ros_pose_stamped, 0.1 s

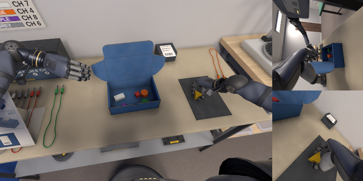R 472 -397 30, 0 0 -100, 98 22 0, 29, tips 15 20 125, 24 62 126, 6 66 125, -10 42 60, -22 40 54. L 547 160 199, 39 -60 -69, 74 65 -15, 65, tips 15 -7 124, 21 -87 126, 4 -87 126, -13 -87 122, -28 -89 109. Camera 123 -12 616, 58 -9 -81, -15 -99 0
right_pose: {position: {x: 0.4723, y: -0.3965, z: 0.0300}, orientation: {x: -0.624, y: -0.781, z: 0.000, w: 0.001}}
right_gripper: {position: 0.0292}
right_thumb: {thumb_x: 0.0148, thumb_y: 0.0197, thumb_z: 0.1246}
right_index: {index_x: 0.0239, index_y: 0.0617, index_z: 0.1262}
right_middle: {middle_x: 0.0063, middle_y: 0.0661, middle_z: 0.1252}
right_ring: {ring_x: -0.0099, ring_y: 0.0415, ring_z: 0.0599}
right_little: {little_x: -0.0215, little_y: 0.0403, little_z: 0.0543}
left_pose: {position: {x: 0.5466, y: 0.1597, z: 0.1987}, orientation: {x: 0.353, y: 0.850, z: -0.221, w: 0.323}}
left_gripper: {position: 0.0648}
left_thumb: {thumb_x: 0.0147, thumb_y: -0.0069, thumb_z: 0.1241}
left_index: {index_x: 0.0207, index_y: -0.0865, index_z: 0.1256}
left_middle: {middle_x: 0.0040, middle_y: -0.0868, middle_z: 0.1255}
left_ring: {ring_x: -0.0128, ring_y: -0.0868, ring_z: 0.1216}
left_little: {little_x: -0.0278, little_y: -0.0891, little_z: 0.1090}

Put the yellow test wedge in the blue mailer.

right_pose: {position: {x: 0.4735, y: -0.3836, z: 0.0568}, orientation: {x: -0.624, y: -0.782, z: 0.000, w: 0.001}}
right_gripper: {position: 0.0143}
right_thumb: {thumb_x: 0.0148, thumb_y: 0.0264, thumb_z: 0.1235}
right_index: {index_x: 0.0230, index_y: 0.0569, index_z: 0.1249}
right_middle: {middle_x: 0.0064, middle_y: 0.0627, middle_z: 0.1243}
right_ring: {ring_x: -0.0100, ring_y: 0.0410, ring_z: 0.0603}
right_little: {little_x: -0.0213, little_y: 0.0402, little_z: 0.0540}
left_pose: {position: {x: 0.5464, y: 0.1600, z: 0.1989}, orientation: {x: 0.353, y: 0.850, z: -0.221, w: 0.323}}
left_gripper: {position: 0.0650}
left_thumb: {thumb_x: 0.0148, thumb_y: -0.0069, thumb_z: 0.1241}
left_index: {index_x: 0.0207, index_y: -0.0867, index_z: 0.1256}
left_middle: {middle_x: 0.0040, middle_y: -0.0870, middle_z: 0.1255}
left_ring: {ring_x: -0.0130, ring_y: -0.0865, ring_z: 0.1213}
left_little: {little_x: -0.0279, little_y: -0.0891, little_z: 0.1089}
